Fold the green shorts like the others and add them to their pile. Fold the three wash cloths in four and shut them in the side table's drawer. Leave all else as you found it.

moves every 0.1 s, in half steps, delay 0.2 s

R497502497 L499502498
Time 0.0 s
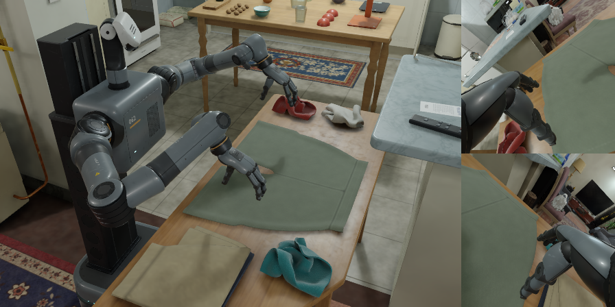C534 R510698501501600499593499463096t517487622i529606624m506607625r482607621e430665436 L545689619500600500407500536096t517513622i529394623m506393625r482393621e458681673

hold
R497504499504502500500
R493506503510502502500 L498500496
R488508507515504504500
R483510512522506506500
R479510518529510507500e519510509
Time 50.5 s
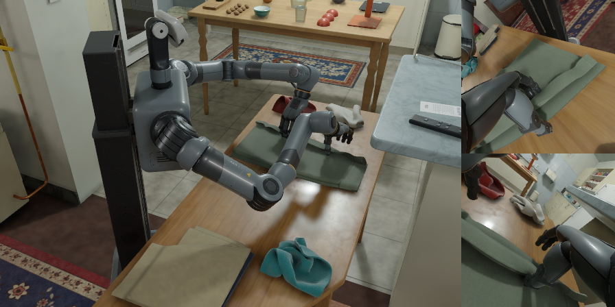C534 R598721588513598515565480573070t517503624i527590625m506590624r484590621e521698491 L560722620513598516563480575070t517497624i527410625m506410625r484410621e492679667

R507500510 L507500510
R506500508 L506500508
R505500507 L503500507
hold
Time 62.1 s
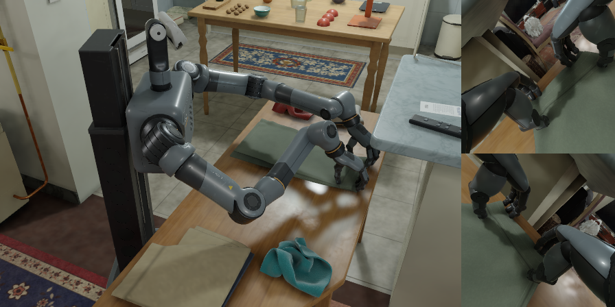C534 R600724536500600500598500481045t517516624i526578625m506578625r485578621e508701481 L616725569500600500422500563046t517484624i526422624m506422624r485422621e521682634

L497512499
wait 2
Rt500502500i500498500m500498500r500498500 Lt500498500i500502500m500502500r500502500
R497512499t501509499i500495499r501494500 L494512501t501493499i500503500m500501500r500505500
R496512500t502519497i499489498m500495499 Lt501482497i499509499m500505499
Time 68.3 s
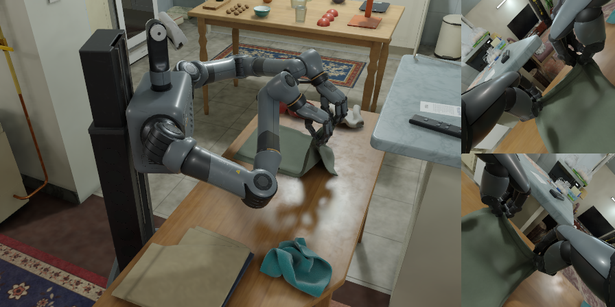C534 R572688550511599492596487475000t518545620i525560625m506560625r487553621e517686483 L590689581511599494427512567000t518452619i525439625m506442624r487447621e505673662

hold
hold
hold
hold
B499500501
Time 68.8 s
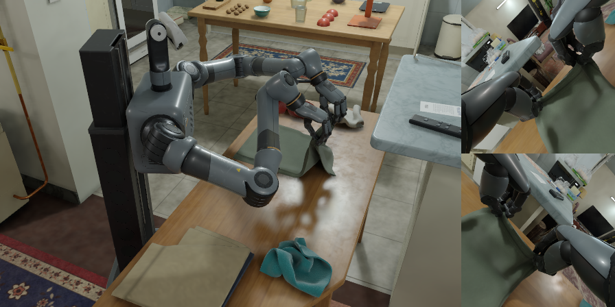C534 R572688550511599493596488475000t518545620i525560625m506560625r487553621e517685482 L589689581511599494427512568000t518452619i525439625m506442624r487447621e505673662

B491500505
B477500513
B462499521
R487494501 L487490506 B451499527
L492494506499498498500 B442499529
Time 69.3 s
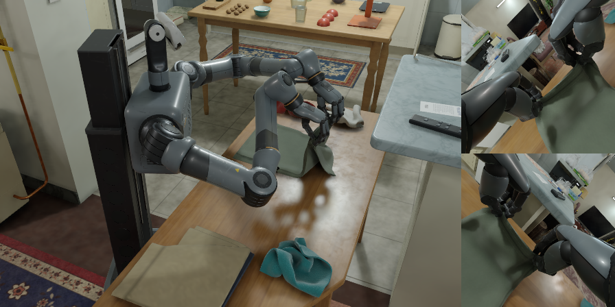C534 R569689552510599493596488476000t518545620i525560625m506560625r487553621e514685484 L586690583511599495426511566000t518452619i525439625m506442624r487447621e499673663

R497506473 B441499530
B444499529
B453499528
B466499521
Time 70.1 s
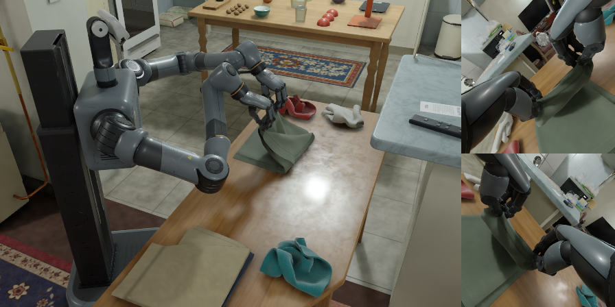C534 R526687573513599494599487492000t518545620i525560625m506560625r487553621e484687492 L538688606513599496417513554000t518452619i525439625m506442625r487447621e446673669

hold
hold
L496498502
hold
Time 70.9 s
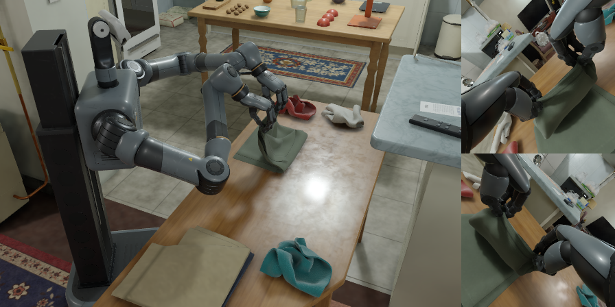C534 R528688571512599494599488490000t518545620i525560625m506560625r487553621e484687491 L541689604512599496417512555000t518452619i525439625m506442625r487447621e447673669

hold
hold
R493506499e511484530 L494506501
R487512501501502502500e512480527 L488512503501502502500
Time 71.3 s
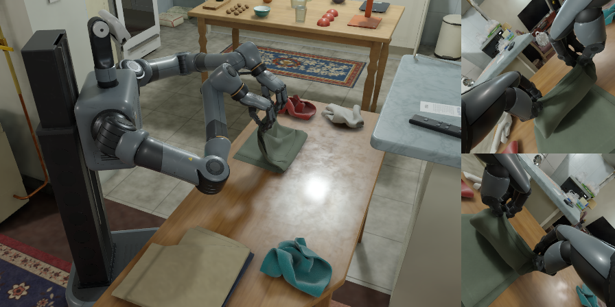C534 R528688571512599494599488490000t518545620i525560625m506560625r487553621e484687491 L541689604512599496417512555000t518452619i525439625m506442625r487447621e447673669

R482516504502502504500e512478527 L483516505502504504500
R477518508504504505500e511480530 L479520507502504505500
R474524509504504505500e511482535 L476526510502504505500
R472526510503504507500e511484535 L476528510503504507500
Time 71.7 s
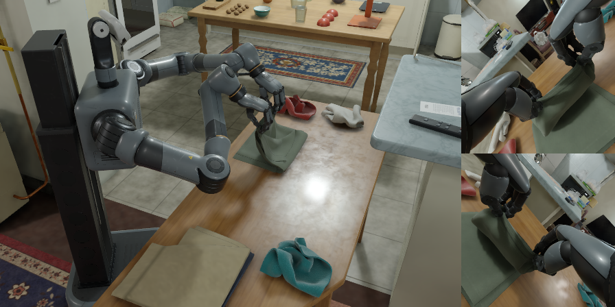C534 R524691573510599495599490489000t518545620i525560625m506560625r487553621e484685490 L537692605510599496418510556000t518452619i525439625m506442624r487447621e445673670

R472530510503504507500e510486533 L475530509503504507500
R472530510505504507500e509490535 L475530509503504507500
R473528508e508494538 L475530509502504505500
R473530508502502504500e507496536 L477530508502502504500
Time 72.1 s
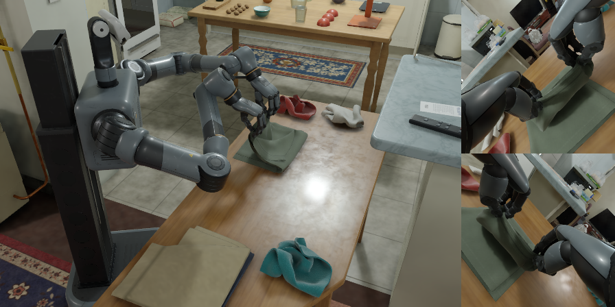C534 R519696575506600497599494486000t518545620i525560625m506560625r487553621e485684490 L533698608506600498419506559000t518452619i525439625m506442624r487447621e442674672

R475530509502502504500e511486535 L477532508502502504500
R475532509502502504500e512480532 L477532508
R477532508e513474529 L477532508
R475532509501502502500e514470531 L479532507501502502500
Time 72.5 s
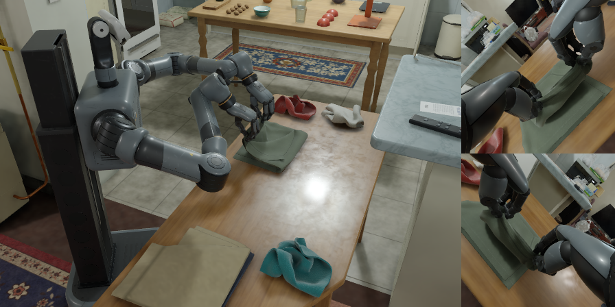C534 R514702578503600498599497484000t518545620i525560625m506560625r487553621e485684491 L528704610503600498420503560000t518452619i525439625m506442624r487447621e437675675

R475532507e513474534 L479532507
R476534506501502502500t503523488e512478536 L480534509
R478536505e512476536 L479534507503502501500
R478536505501502502500e512474536 L481534506
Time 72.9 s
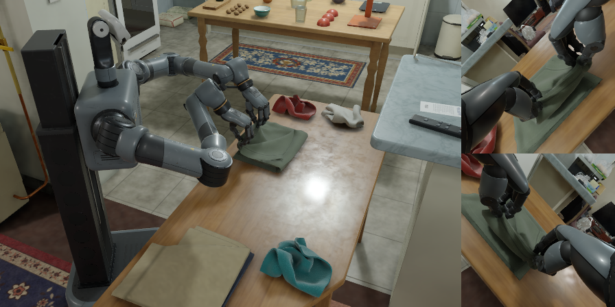C534 R509710581502600499598498483000t518545620i525560625m506560625r487553621e486679491 L523712612502600499421503561000t518452619i525439625m506442624r487447621e431677678

R480532504e511474541 L483532505501502502500
R482530504501502502500e511472541 L485530505
R486526502e509482535 L488524503501500502500
R489520500e507486536 L490518502
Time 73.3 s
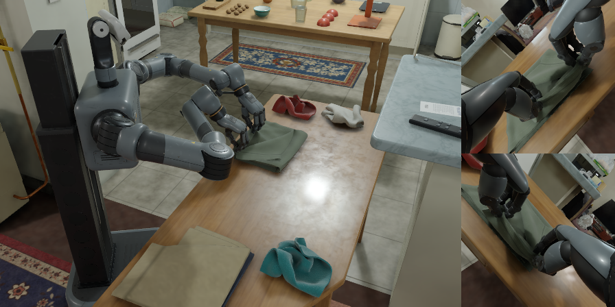C534 R505716583501600499598499482000t518545620i525560625m506560625r487553621e487675492 L520718614501600499422502562000t518452619i525439625m506442624r487447621e428678679

R493512499501500502500e506492534 L494512501
hold
hold
hold
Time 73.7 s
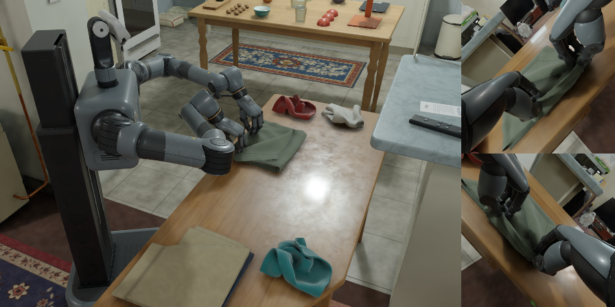C534 R504720583500600500598500481000t518545620i525560625m506560625r487553621e488672493 L519721615501600499422501562000t518452619i525439625m506442624r487447621e426679679

hold
L498504496
L498506496
L498508496
L498508495
hold
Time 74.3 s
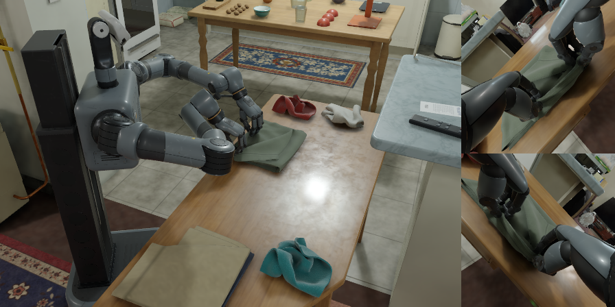C534 R504720583500600500598500481000t518545620i525560625m506560625r487553621e488672493 L519721615501600499422501562000t518452619i525439625m506442624r487447621e426679679

L498504496
hold
hold
L494502501
L487502506t501491496i499513495m500504498r500496500
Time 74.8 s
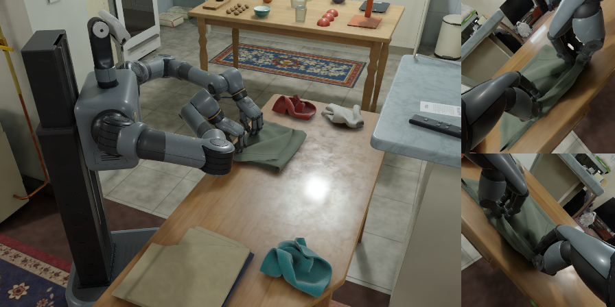C534 R503720583500600500598500481000t518545620i525560625m506560625r487553621e488672493 L519722615501600499422501562000t518452619i525439625m506442624r487447621e426680679

Lt499511502i500499498m500493499r499487500
Lt499525504i501489500m500487500r498482500
Lt499529504i501487500m500485500r499488499
Lt499524503i501487501m500490501r499491499
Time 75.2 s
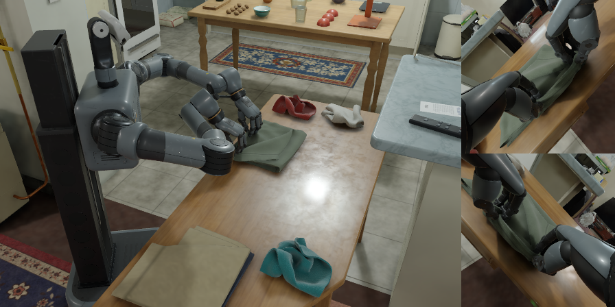C534 R503720583500600500598500481000t518545620i525560625m506560625r487553621e488672493 L517722616501600499422501562000t518456620i525439624m506439624r486439621e424679680

Lt499509501i500495500
Lt500501500
Li500501500
Li500501500
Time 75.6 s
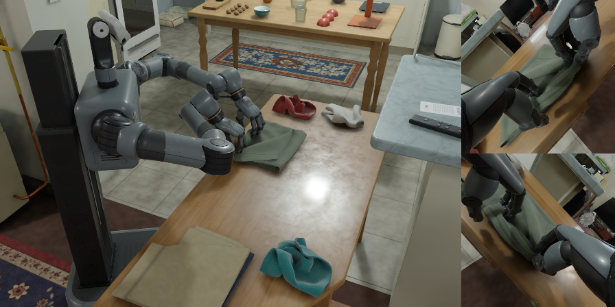C534 R503720583500600500598500481000t518545620i525560625m506560625r487553621e488672493 L517722616501600499422501562038t517481624i526426625m506427625r485427621e424679680

L498502495
hold
L498502495
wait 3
L495502498504502505500
L492502501508502508500
L488502503508502509500
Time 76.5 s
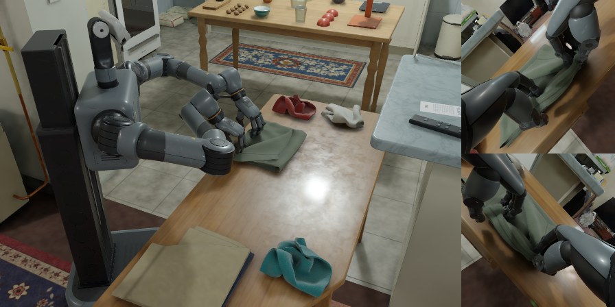C534 R503720583500600500598500481000t518545620i525560625m506560625r487553621e488672493 L517722615500600500422500562037t517480623i526427625m506427625r485427621e424679680

L483502505508500509500
L479504507509500511500
L476504506509500511500
L475502509508500508500
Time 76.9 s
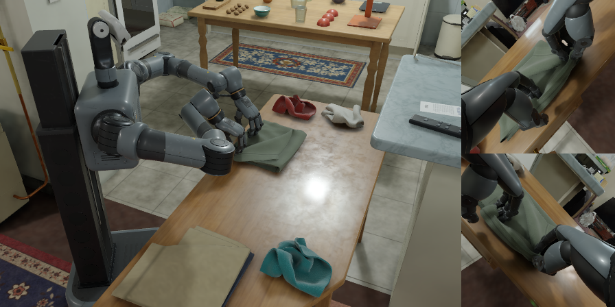C534 R503720583500600500598500481000t518545620i525560625m506560625r487553621e488672493 L514723617492600506423490563037t517480623i526427625m506427625r485427621e426677680

L475502509i500501500
L474504509
L474504509
L474504511
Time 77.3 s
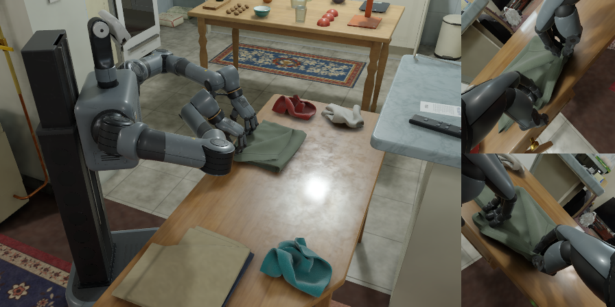C534 R503720583500600500598500481000t518545620i525560625m506560625r487553621e488672493 L509723620489599509423486562037t517480623i526427625m506427625r485427621e424675681

L474504511
Ri498479491 L475504509
L479504507
L483504505
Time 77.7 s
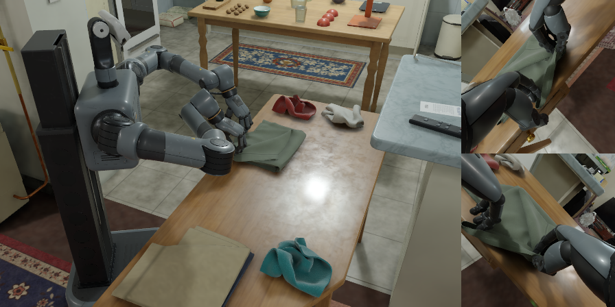C534 R503720583500600500598500481000t518545621i525560625m506560625r487553621e488672493 L503723623490599509423486562036t517480623i526427625m506427625r485427621e416671683

L486502504
hold
hold
hold
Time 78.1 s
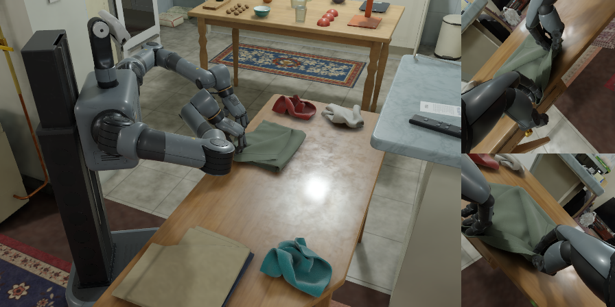C534 R503720583500600500598500481000t518545621i525560625m506560625r487553621e488672493 L501723624489599509423486562036t517480623i526427625m506426625r485427621e413668684

hold
R498506496e505492533
R498508496e505490533
R498506496e505490533
hold
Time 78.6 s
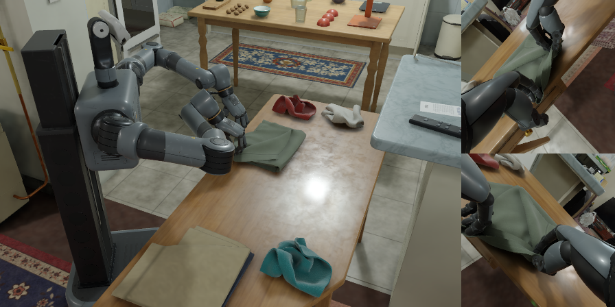C534 R503720583500600500598500481000t518545621i525560625m506560625r487553621e488671493 L501723624489599509423486562036t517480623i526427625m506426625r485427621e413668684

hold
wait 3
R499504494
hold
R500504496
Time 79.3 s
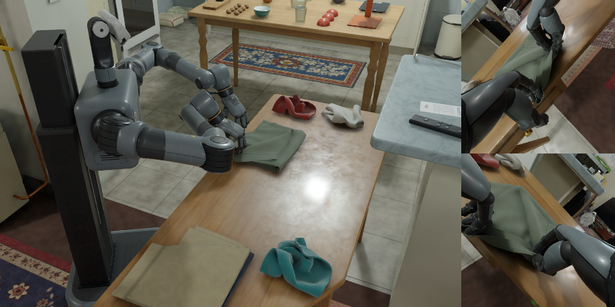C534 R503720583500600500598500481000t518545621i525560625m506560625r487553621e488670493 L501723624489599509423486562036t517480623i526427625m506426625r485427621e413668684

hold
hold
R488502499e505496537
R482502499t501514493i499486494m500494496r500504500e507486541
R484502498t499494500i500500498m500504498r499511500
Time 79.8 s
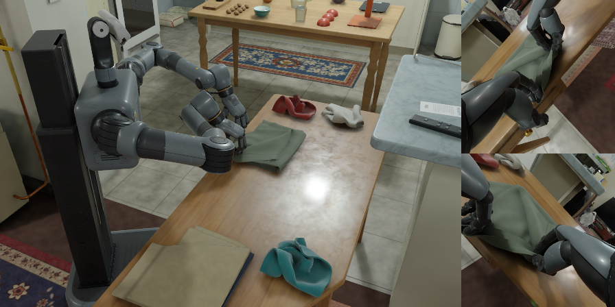C534 R503721583500600500598500481000t518545621i525560625m506560625r487553621e488670492 L501723624489599509423486562036t517480623i526427625m506426625r485427621e413668684

Rt498479503i501511500m500512500r499515500
R498502496t499475503i501513500m500513500r499516500
Rt499477503i501514501m500511501r499511500 L498502496
Rt500490501i501506500
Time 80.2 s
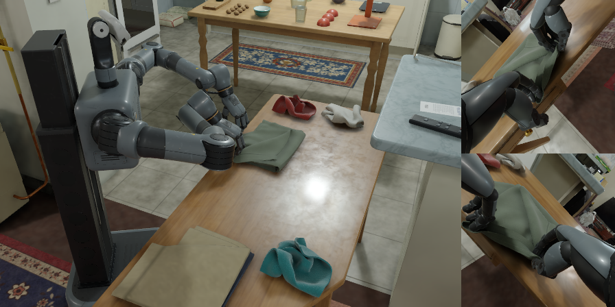C534 R501721583500600500598500481016t517534622i525565624m506567624r486564621e488668493 L501723624489599509423486562036t517480623i526427625m506426625r485427621e413668684

Rt500498500i500503500
Rt500502500
hold
R498502496t500501500
R495504498501498502500
R490504498502498505500i500500501
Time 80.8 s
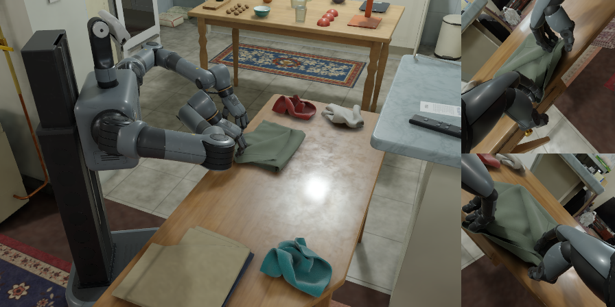C534 R501721583500600500598500481038t517520624i526574625m506574625r485573621e488668493 L501723624489599509423486562036t517480623i526427625m506426625r485427621e413668684

R488504499503498507500i500499500m500499500
R486504502503496507500i500499500m500499500
R484504503502494510500
R482504504501494513500m500499500 L497502499
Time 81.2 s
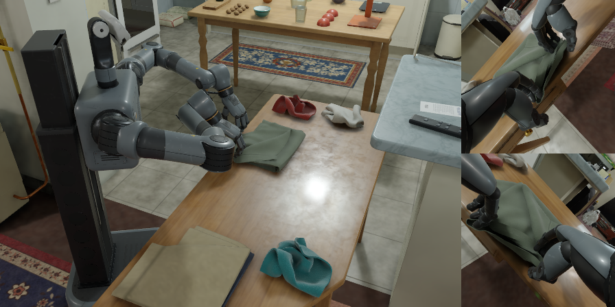C534 R499721584496600501598505483037t517520624i526573625m506574625r485573621e488669492 L501723624489599509423486562036t517480623i526427625m506426625r485427621e413668684

R482504504501496513500
R482504504502496510500m500499500
R480504504502494505500 L498500496
R478502505501494502500 L497500497
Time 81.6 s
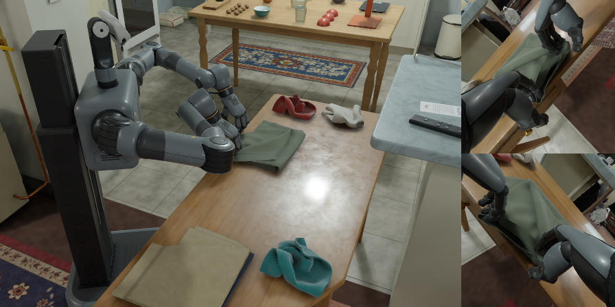C534 R495722585488599502598512486036t517520624i526573625m506573625r485573621e488670492 L501723625489599509423486562036t517480623i526427625m506426625r485427621e413668684

R478502505500496500500r500501499 L497500499
R480504504500496500500 L497500499
R480504504500494500500 L497500499
R480502504 L497500499
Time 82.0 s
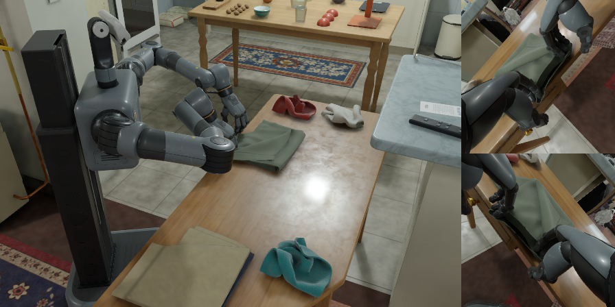C534 R491722587486599502599514490036t517520624i526573625m506573625r485573621e488671494 L500723625489599509423486562036t517480623i526427625m506426625r485427621e413668684

R480502504500496500500 L496496500
R480500504500494500500e504494540 L496492500
R481494502e506480539 L494488501
R483488501502496499500e506472534 L493484503
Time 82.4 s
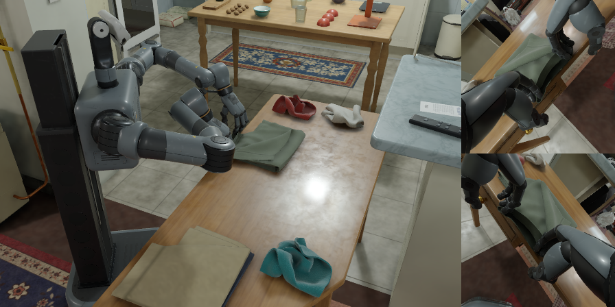C534 R487722589486599501599514495036t517520624i526573625m506573625r485574620e488671496 L500722626489599509423486562036t517480623i526427625m506426625r485427621e412666684

R486482502500496500500e506470534 L493482503
R487480501500496500500e504472540 L493482503
R489482500500496500500 L494484501
R491486500 L496490500
